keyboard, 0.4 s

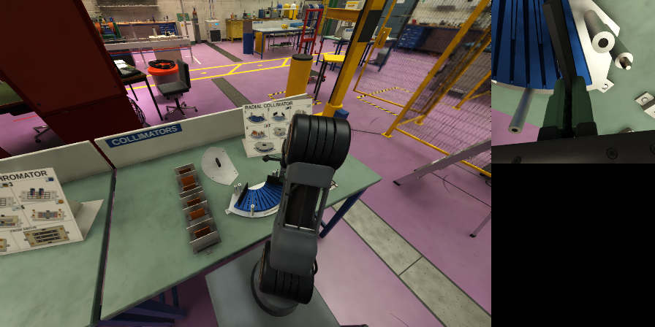R 182 597 495, 1 100 1, 27 -1 96, 4. Base. Camera 675, 0 71 71, 100 0 0

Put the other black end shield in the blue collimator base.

> z15
